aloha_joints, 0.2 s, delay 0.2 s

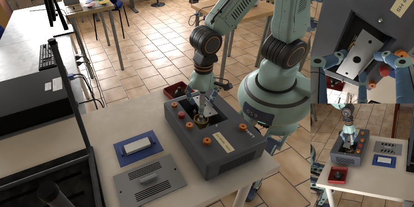R joints 17 0 122 5 46 0, 338 -101 138, 0 1 -100, 94 -34 0, 57, tips 0 -42 147, 30 19 146, -28 17 146. Torso joints 138. Base. Camera 825 254 664, -46 -60 -65, -74 67 -9
[0.294, 0.003, 2.134, 0.090, 0.811, 0.001, 0.40, 0.000, -0.042, 0.147, 0.030, 0.019, 0.146, -0.028, 0.017, 0.146, 0.138, 0.000, 0.000, 0.000]

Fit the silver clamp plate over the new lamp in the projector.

[0.304, 0.092, 2.185, 0.095, 0.671, -0.020, 0.29, 0.000, -0.027, 0.144, 0.026, 0.007, 0.144, -0.030, 0.009, 0.145, 0.138, 0.000, 0.000, 0.000]
